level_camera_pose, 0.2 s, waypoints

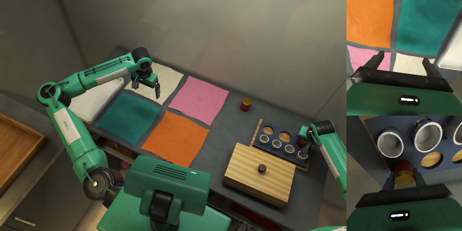R 607 1077 561, 15 95 27, -88 0 48, 49. L -133 945 756, 0 100 0, -88 0 48, 110. Base. Camera 1132, -1 84 55, 100 1 0
R652769390515595527412500548049 L467736439500600500412500548110 B500500500

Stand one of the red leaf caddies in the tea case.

R652769390515595528412500548066
